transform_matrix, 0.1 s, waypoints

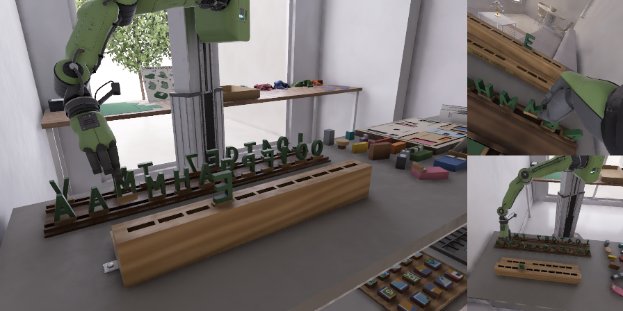R 197 -720 91, 6 14 -99, 86 -51 -2, 2, tips 15 33 125, 16 57 126, 6 44 72, -10 40 64. Base. Camera 699 -1086 321, -48 82 -32, 87 50 -3
matrix: 0.506 0.860 0.063 0.197 0.849 -0.509 0.141 -0.720 0.153 -0.018 -0.988 0.091; gripper: 0.002; thumb: 0.015 0.033 0.125; index: 0.016 0.057 0.126; middle: 0.006 0.044 0.072; ring: -0.010 0.040 0.064
base: 0.000 0.000 0.000

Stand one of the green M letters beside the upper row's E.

matrix: 0.499 0.864 0.066 0.239 0.848 -0.503 0.165 -0.716 0.176 -0.026 -0.984 0.123; gripper: 0.000; thumb: 0.015 0.036 0.124; index: 0.016 0.054 0.126; middle: 0.006 0.044 0.073
